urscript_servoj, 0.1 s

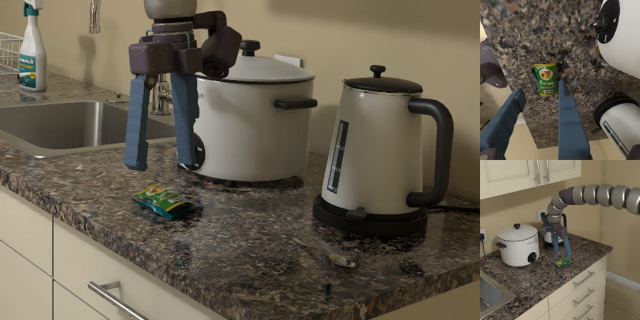R joints 23 27 8 5 -10 26 95, 599 -443 80, -3 -13 -99, 75 -66 6, 82. Torso joints 354. Camera -595 -626 383, 97 8 -24, 9 -99 6
servoj([0.4075, 0.4713, 0.1328, 0.0824, -0.1680, 0.4456, 1.6626])
rq_move(75)
set_torso([0.354])

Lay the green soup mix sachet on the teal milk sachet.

servoj([0.4070, 0.4184, 0.1108, 0.1424, -0.2738, 0.4185, 1.6313])
